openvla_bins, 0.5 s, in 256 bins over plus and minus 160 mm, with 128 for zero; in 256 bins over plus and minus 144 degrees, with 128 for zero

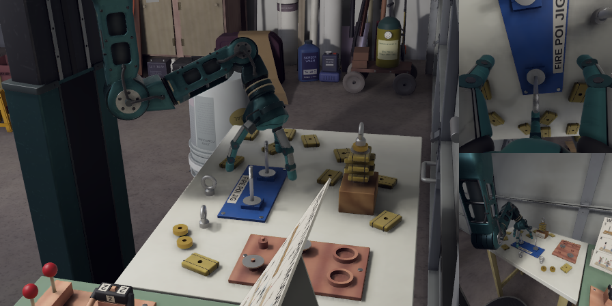R 84 20 1393, 6 91 41, -60 -30 74, 148, tips 0 -83 153, 72 42 153, -72 41 152. Base. Camera 647, -5 -91 -42

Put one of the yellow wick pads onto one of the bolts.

127 120 138 128 123 126 239 128 136 128 123 125 128 133 125 128 128 128 128
